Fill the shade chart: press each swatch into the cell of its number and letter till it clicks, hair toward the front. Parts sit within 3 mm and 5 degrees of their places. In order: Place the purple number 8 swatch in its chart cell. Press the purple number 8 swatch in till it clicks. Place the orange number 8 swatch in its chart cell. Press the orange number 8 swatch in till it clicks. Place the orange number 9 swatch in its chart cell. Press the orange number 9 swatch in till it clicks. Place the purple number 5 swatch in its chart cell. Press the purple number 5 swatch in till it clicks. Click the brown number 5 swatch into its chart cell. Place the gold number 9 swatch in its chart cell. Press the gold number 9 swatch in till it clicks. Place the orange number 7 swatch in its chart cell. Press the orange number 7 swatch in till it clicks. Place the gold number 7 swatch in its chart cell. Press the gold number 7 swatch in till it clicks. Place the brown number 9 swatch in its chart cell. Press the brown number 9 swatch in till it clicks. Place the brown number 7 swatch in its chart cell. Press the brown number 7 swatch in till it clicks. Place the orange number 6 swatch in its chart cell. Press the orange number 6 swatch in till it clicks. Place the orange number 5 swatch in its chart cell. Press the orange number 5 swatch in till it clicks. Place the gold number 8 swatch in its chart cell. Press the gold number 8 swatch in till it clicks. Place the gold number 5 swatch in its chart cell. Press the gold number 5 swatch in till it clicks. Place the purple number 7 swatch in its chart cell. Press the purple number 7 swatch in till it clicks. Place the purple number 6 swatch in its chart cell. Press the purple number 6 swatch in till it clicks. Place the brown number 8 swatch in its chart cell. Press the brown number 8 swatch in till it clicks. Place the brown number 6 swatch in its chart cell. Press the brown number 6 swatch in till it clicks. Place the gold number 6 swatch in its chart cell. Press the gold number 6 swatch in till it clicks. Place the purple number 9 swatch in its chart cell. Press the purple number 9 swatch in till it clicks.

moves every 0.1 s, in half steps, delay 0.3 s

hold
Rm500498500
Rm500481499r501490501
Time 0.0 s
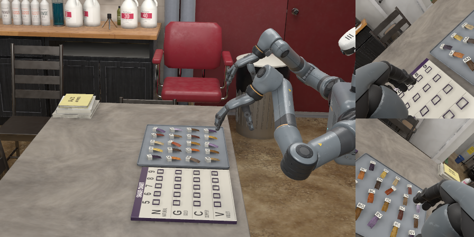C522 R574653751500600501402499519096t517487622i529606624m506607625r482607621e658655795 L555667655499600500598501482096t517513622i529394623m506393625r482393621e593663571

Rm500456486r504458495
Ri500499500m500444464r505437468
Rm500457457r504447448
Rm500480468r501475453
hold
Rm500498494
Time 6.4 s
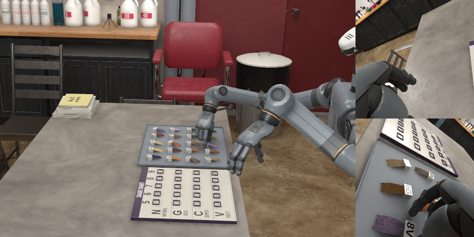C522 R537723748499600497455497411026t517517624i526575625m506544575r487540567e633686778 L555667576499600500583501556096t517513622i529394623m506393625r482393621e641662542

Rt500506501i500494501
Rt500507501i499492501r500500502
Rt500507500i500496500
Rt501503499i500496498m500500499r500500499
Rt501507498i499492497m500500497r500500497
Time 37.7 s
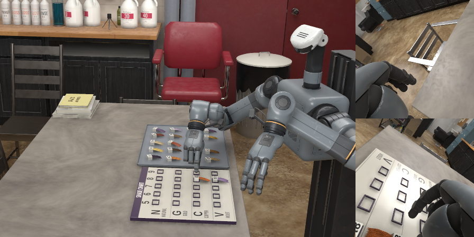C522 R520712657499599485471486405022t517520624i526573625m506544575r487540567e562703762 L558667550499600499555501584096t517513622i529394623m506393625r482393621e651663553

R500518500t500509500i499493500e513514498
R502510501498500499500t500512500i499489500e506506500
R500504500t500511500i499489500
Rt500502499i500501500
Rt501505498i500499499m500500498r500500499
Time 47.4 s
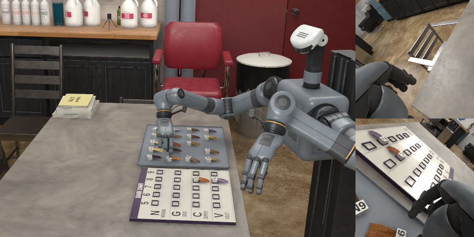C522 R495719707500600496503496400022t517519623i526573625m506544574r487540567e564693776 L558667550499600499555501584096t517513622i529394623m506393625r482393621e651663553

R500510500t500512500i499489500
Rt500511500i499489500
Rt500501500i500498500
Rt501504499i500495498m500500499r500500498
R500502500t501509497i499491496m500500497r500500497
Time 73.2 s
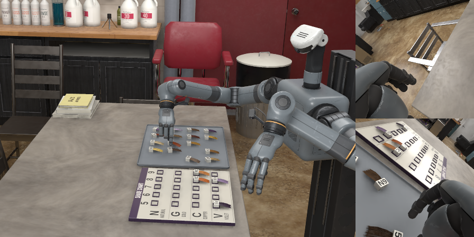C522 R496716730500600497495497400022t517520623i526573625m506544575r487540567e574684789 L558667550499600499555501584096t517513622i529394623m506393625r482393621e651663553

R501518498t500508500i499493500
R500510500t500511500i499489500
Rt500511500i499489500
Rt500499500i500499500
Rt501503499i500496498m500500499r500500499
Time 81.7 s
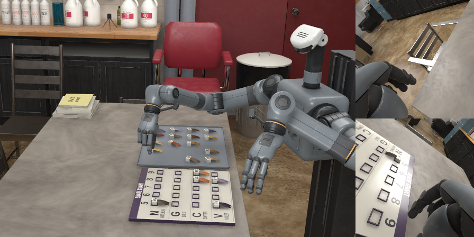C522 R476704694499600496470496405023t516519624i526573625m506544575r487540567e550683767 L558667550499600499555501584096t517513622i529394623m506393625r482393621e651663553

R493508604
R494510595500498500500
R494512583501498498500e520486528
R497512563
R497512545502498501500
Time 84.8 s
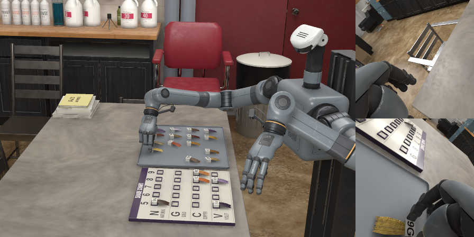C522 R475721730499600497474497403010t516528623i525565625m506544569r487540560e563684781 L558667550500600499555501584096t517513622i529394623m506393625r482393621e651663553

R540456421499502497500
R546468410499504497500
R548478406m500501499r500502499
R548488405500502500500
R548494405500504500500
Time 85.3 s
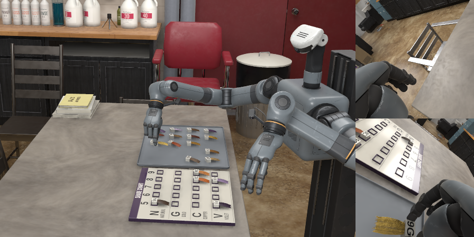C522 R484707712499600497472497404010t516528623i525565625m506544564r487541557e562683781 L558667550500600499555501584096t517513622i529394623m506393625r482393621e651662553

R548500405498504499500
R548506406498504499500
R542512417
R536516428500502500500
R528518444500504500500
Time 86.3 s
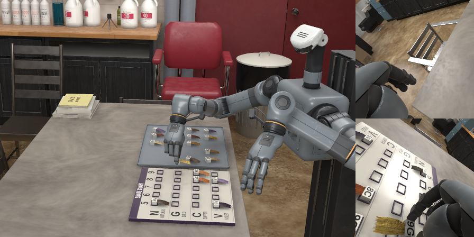C522 R503711672499600497467497406010t516528623i525565625m506545564r486543556e556690768 L558667550499600499555501584096t517513622i529394623m506393625r482393621e651663553

hold
R501516503500508500500
R502532505500514500500
R502534505
R501528503
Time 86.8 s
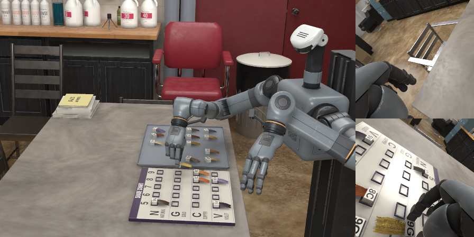C522 R503713672499600496464496407010t516528623i525565625m506545564r486543556e557692769 L558667550499600499555501584096t517513622i529394623m506393625r482393621e651663553

R500520500t504511497
R500514500t503509498i499491497
R500508500t501503499i500497499
Rt499500500i500501500
R501500498t500499500i500502500
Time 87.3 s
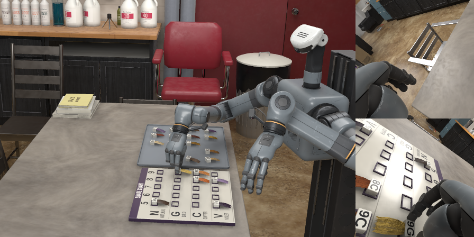C522 R504720673498600496461496408011t516528623i525564625m506545564r486543556e560694770 L558667550499600499555501584096t517513622i529394623m506393625r482393621e651663553

R501494498t500499500i500503500
R501480498t500498500i500503500
R498470495t501495500i501506500m500500502r500499502
R489478477t501494500i500506500m500499505r500499505
R481494457t501496500m500498507r500499505
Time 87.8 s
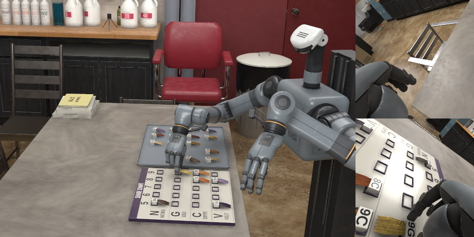C522 R504719673499600497461496408014t515525623i525567625m506545564r486543556e560694770 L558667550499600499555501584096t517513622i529394623m506393625r482393621e651663553

R485506465m500499507r500499505
R493512485m500500506r500499505
R497514497r500499505
R498522499r500499504
R498530499m500500501
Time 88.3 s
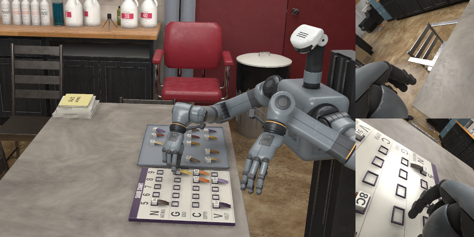C522 R501717666499600497461497408022t516520623i526573625m506543571r487541562e555693763 L558668550500600499555501584096t517513622i529394623m506393625r482393621e651663553

R498536499m500500501
R497538501
Rt500503501
hold
Rt500504501
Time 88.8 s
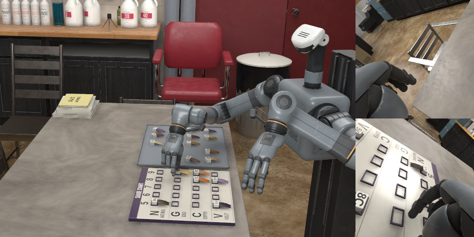C522 R500717665498600497461497408025t517517623i526573625m506544575r487540567e554693762 L559667551499600499555501584096t517513622i529394623m506393625r482393621e651663553

R499534504
R499522504
R501506504
R499486502t500504500
R501466504t500503500
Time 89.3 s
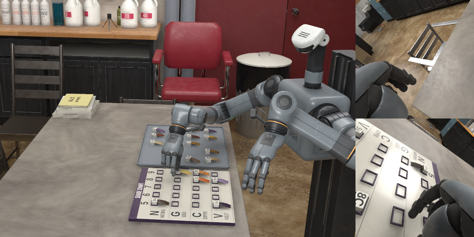C522 R500717665499600498461498408023t517519624i526573625m506544575r487540567e554693762 L559667551499600499555501584096t517513622i529394623m506393625r482393621e651663553

R501452522t500499500
R498454542
R496466566500502500500
R494474585500504500500
R494482597500506500500
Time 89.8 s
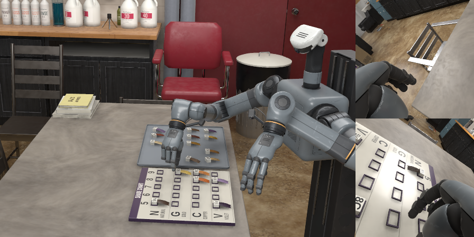C522 R500710669498600497461496408021t517521624i526573625m506544575r487540567e554690766 L558667550499600499555501584096t517513622i529394623m506393625r482393621e651663553

R494486602501508498500
R494490602501510498500
R492494601500512500500
R492498601500512500500
R493500604501514498500
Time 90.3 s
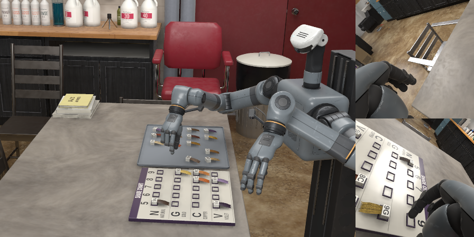C522 R499704696498600496455496411022t517520624i526573625m506544575r487540567e566685783 L558667550499600499555501584096t517513622i529394623m506393625r482393621e651663553

R493502604503516499500
R492504603502516501500
R492506601500514500500
R493508599501514498500
R494510591503514499500
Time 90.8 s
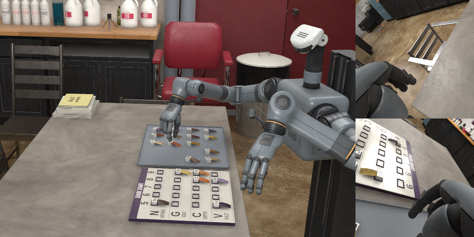C522 R498703721498600497444496417022t517520624i526573625m506544575r487540567e582681794 L558667550499600499555501584096t517513622i529394623m506393625r482393621e651663553

R494512578502514501500
R495516562500512500500
R497516545500508500500
R497514527502506501500
R500512513503504499500
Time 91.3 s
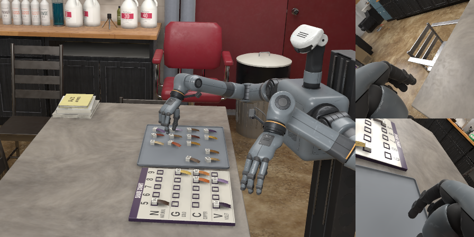C522 R496706746497600497434496425022t517520624i526573625m506544575r487540567e593681798 L558667550499600499555501584096t517513622i529394623m506393625r482393621e651663553

hold
R500502500
hold
hold
R500520500500496500500
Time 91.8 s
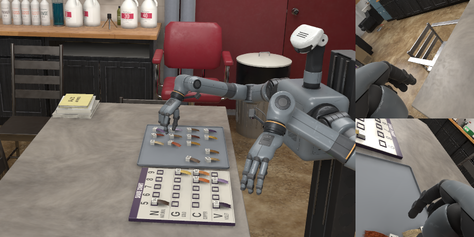C522 R496709751498600498431497427022t517520624i526573625m506544575r487540567e594682798 L558667550499600499555501584096t517513622i529394623m506393625r482393621e651663553

R501540503500494500500
R501548503
R501544503500498500500
R500534500
R500526500t500504500i500498501
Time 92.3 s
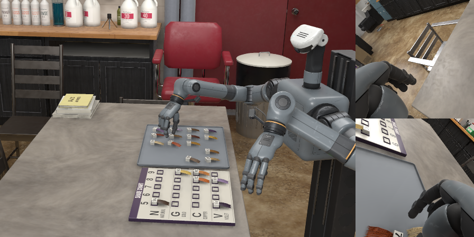C522 R496716752498600498433497426022t517520624i526573625m506544575r487540567e595684798 L558667550499600499555501584096t517513622i529394623m506393625r482393621e651663553

R500518500t500509500i499493501
R500510500t500513500i499489500
R500504500t500503499i499494499
Rt500505498i499494498m500500499r500500499
Rt501509497i499490497m500500497r500500497
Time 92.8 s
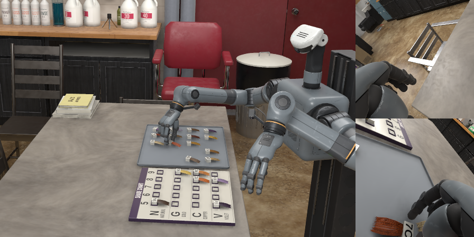C522 R496722752498600498434497425012t517527624i525567626m506544575r487540567e596686797 L558667550499600499555501584096t517513622i529394623m506393625r482393621e651663553

Rt502513497i499489497
Rm500500497r500500497
Rm500500497r500500497
R500498500m500500497r500500497
R501486496m500500497r500500497
R504472489
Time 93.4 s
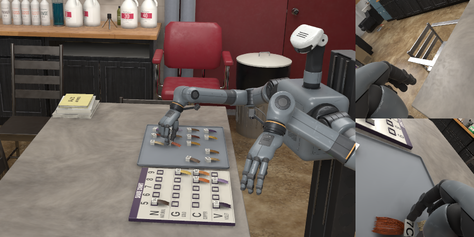C522 R496723752498600498434497425009t516529623i525565625m506544571r487540563e596686797 L558667550499600499555501584096t517513622i529394623m506393625r482393621e651663553

R509460469m500500497r500500497
R512454447500498500500
R516458425500496500500
R521464410498494499500m500500497r500501499
R524472402498492499500
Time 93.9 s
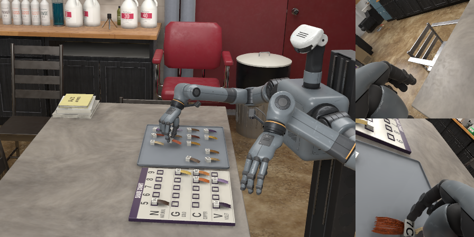C522 R498715745498600498434497425009t516529623i525565625m506544566r487540558e594684797 L558667551499600499555501584096t517513622i529394623m506393625r482393621e651663553

R522478400500492500500
R522482400500492500500m500501499r500501499
R525486399498490499500
R525490399498488499500
R523492398500488500500
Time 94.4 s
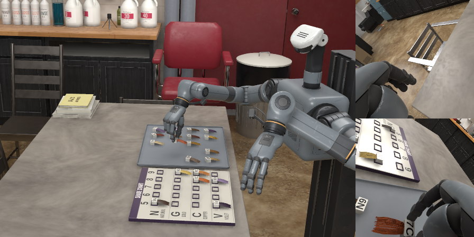C522 R502708722498600498438497421009t516529623i525565625m506544564r487541557e584683795 L558667550499600499555501584096t517513622i529394623m506393625r482393621e651662553

R523494398499488502500
R523496398497488501500
R523498398498488499500
R523500398500488500500
R523502398500488500500
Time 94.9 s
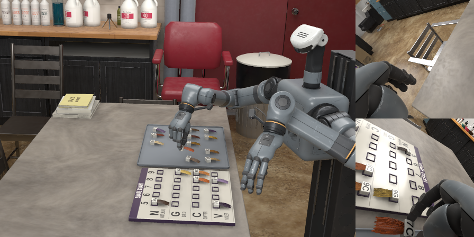C522 R508705693498600498447497415010t516529623i525565625m506545563r487542557e569686784 L558667550500600499555501584096t517513622i529394623m506393625r482393621e651662553

R525504399498488499500
R525506399497488501500
R522508400499488502500
R521510410500490500500
R518514424498492499500
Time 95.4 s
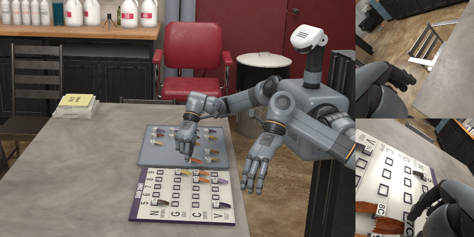C522 R515706662499600497458497409010t516529623i525565625m506545563r487542557e554691765 L558667550500600499555501584096t517513622i529394623m506393625r482393621e651662553

R514516441497494501500
R511514457497494501500
R505512474
R502512488500498500500
hold
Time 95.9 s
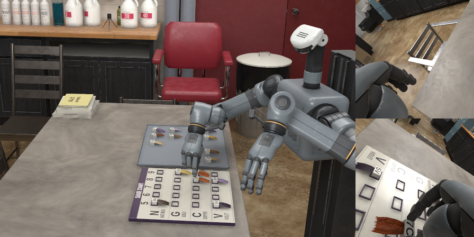C522 R519709644499600497465497407010t516529623i525565625m506545563r487542557e548693750 L558667550499600499555501584096t517513622i529394623m506393625r482393621e651662553

R500502500
hold
hold
R499516502500508500500
R501532504500514500500
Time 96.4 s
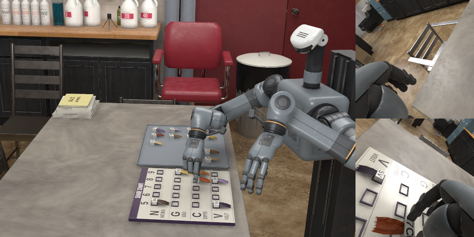C522 R519712641499600497466497406010t516529623i525565625m506545563r487542557e548693748 L558667550499600499555501584096t517513622i529394623m506393625r482393621e651663553

R501534503
R501526503
R499520502
R500514500t502508498i499492498r500501500
R500506500t501503499i500497499r500501500
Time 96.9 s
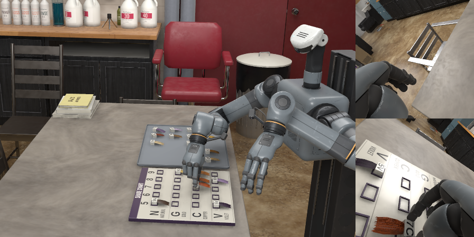C522 R520718642499600497460497408010t516529623i525565625m506545563r487542557e551696749 L558667550499600499555501584096t517513622i529394623m506393625r482393621e651663553

Rt501500500i500501500r500499500
Rt500499500i500502500r500499500
R501496498t500499500i500502500
R500482500t500498500i500503500
R498472495t501494500i501506500m500500502r500500502
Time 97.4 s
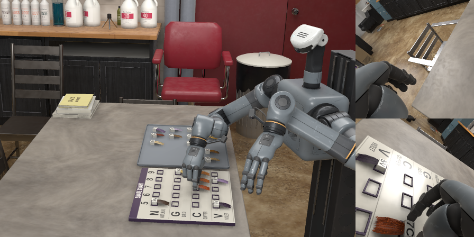C522 R519720642499600497460497408012t516527623i525566625m506545563r487542557e551697750 L558667550499600499555501584096t517513622i529394623m506393625r482393621e651663553

R490480475t501493500m500499506r500499505
R481494457t501495500m500498507r500499505
R483506464m500499507r500499506
R491512482m500500506r500499505
R498516495r500500504
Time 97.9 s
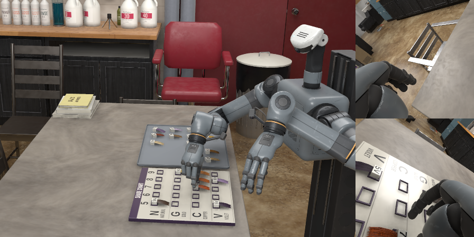C522 R517716636499600497460497408022t517520623i526573625m506543569r487541561e548695744 L558667550499600499555501584096t517513622i529394623m506393625r482393621e651663553

R500522500
R500530500m500500501r500500501
R498538499r500500501
R497538501t501501501
hold
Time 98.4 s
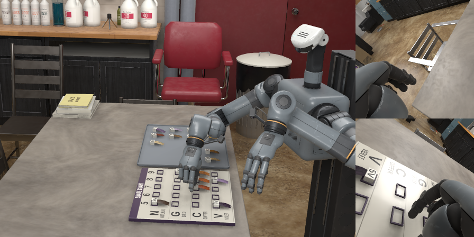C522 R516717634499600497460497408023t516519623i526573625m506544574r487540566e548695742 L558667551499600499555501584096t517513622i529394623m506393625r482393621e651662553

Rt501502501
hold
R497534503
R499522504t502502501
R499506504t502502501
R499486502t502502501
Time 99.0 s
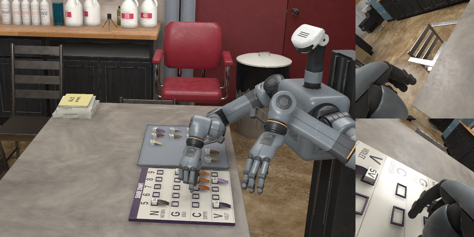C522 R516717634499600498461498408023t516519623i526573625m506543574r487540567e547694741 L559667551499600499555501584096t517513622i529394623m506393625r482393621e651663553

R501466504
R500454523t499500500
R501456547
R500468574t499499499
R499476593
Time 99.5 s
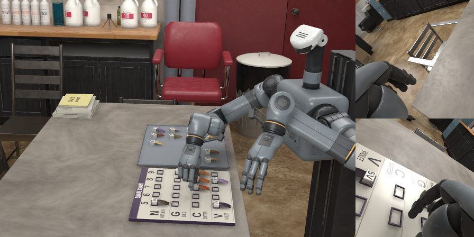C522 R516711636499600497460497408021t518521624i526573625m506543574r487540567e547693743 L558667550499600499555501584096t517513622i529394623m506393625r482393621e651663553

R500482604500498500500
R500486608500496500500t500499500
R500490610501494498500
R500494610501494498500
R498496609501494498500
